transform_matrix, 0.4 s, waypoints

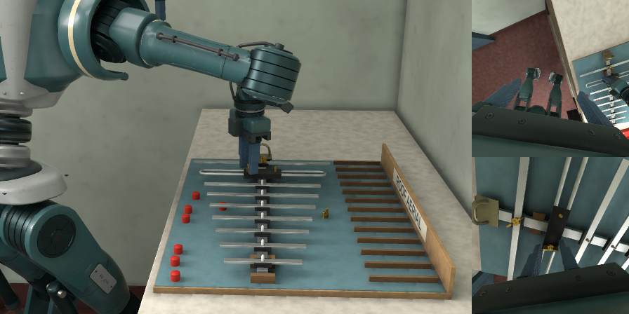R 329 -339 58, 0 1 -100, -47 -88 -1, 34. L 352 -10 337, 0 0 -100, 0 -100 0, 110. Base. Camera -775 -1076 564, 77 54 -34, 57 -82 0
right matrix: 0.880 -0.475 -0.002 0.329 -0.475 -0.880 0.007 -0.339 -0.005 -0.005 -1.000 0.058; gripper: 0.034
left matrix: 1.000 0.000 0.000 0.352 0.000 -1.000 -0.001 -0.010 0.000 0.001 -1.000 0.337; gripper: 0.110
base: 0.000 0.000 0.000

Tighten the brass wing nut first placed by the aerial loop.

right matrix: 0.979 0.203 -0.005 0.329 0.203 -0.979 0.009 -0.338 -0.003 -0.009 -1.000 0.058; gripper: 0.000
